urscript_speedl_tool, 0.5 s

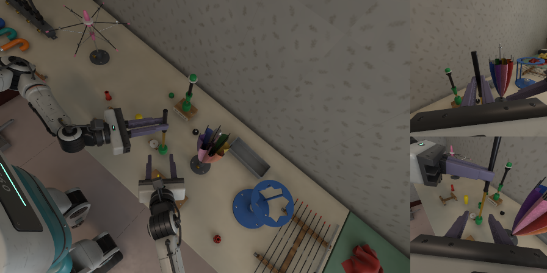R -6 753 232, -8 55 83, 100 0 10, 60. L -6 666 324, 92 17 35, 35 0 -94, 13. Base. Camera 935, 18 90 39, 98 -19 0

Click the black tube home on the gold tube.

speedl(in_tool([0.000, 0.000, 0.000, 0.00, 0.00, 0.00]), a=5) # right
rq_move(136) # right
speedl(in_tool([-0.018, 0.000, 0.002, 0.00, 0.00, 0.00]), a=5) # left
rq_move(255) # left
set_base([0.000, 0.000, 0.000])
